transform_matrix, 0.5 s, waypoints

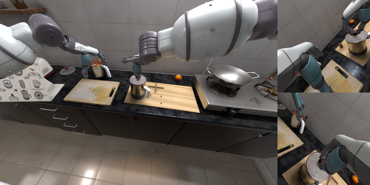R 682 100 199, 8 2 -100, 93 35 8, 11, tips 23 42 153, 34 71 155, 9 76 155. L 647 351 233, 0 0 -100, -94 34 0, 119, tips 22 19 149, 30 -134 151, 6 -136 152. Base. Head 10 47. Camera 212 13 548, 67 12 -73, 17 -99 0
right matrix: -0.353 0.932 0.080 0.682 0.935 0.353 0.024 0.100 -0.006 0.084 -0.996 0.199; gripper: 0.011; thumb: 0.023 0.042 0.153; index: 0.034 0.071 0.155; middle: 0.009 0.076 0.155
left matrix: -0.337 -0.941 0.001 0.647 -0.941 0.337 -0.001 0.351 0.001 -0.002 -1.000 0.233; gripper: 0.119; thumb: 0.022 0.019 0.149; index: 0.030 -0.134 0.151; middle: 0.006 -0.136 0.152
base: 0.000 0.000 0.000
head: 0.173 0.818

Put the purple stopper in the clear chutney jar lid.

right matrix: -0.353 0.932 0.080 0.682 0.935 0.353 0.025 0.101 -0.004 0.083 -0.997 0.184; gripper: 0.000; thumb: 0.026 0.069 0.143; index: 0.031 0.057 0.150; middle: 0.007 0.057 0.145
left matrix: -0.337 -0.941 0.001 0.647 -0.941 0.337 -0.002 0.351 0.001 -0.002 -1.000 0.233; thumb: 0.022 0.018 0.149; middle: 0.006 -0.135 0.152
